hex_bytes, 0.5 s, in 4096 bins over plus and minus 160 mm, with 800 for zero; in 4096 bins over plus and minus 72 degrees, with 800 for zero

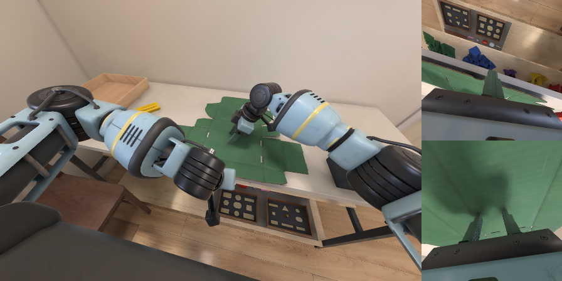R 84 411 389, -37 93 7, -21 0 -98, 44. L 24 407 202, 20 90 38, -97 13 21, 0. Base. Camera 429, 0 74 67, 100 0 0

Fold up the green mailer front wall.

81F7FE8528008008009957037EF80580C7C87F6FFF800800800
